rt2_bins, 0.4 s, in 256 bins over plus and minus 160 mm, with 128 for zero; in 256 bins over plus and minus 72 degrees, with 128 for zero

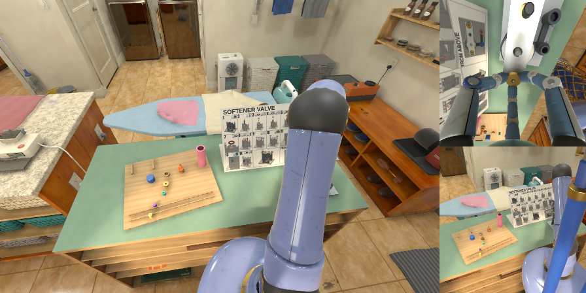R 477 -259 161, -1 0 -100, -94 34 1, 19, tips 0 -18 145, 17 11 145, -13 7 145. Base. Camera 20 141 749, 69 -9 -72, -13 -99 0

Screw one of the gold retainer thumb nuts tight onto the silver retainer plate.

0 128 128 128 128 128 128 215 128 115 134 143 139 136 113 137 137 128 128 128
